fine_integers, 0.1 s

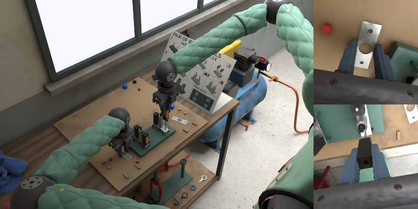R 699 -169 169, 0 1 -100, -5 -100 -1, 19. L 767 35 24, 0 0 -100, 2 -100 0, 27. Camera 86 550 1050, 51 -55 -66, -74 -67 -1
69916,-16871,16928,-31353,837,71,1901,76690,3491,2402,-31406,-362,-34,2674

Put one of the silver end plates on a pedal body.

69901,-16907,15385,-31356,836,69,33,76703,3489,2351,-31399,-367,-44,0
